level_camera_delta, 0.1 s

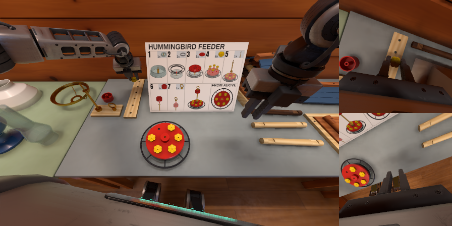R 228 249 195, 0 100 -1, 98 0 -17, 19. L -187 350 512, -4 91 41, 99 0 11, 27. Base. Head 10 52. Camera 446, 0 78 62, 100 0 0

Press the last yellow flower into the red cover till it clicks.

R500500500 L502497446499492500473 E500499
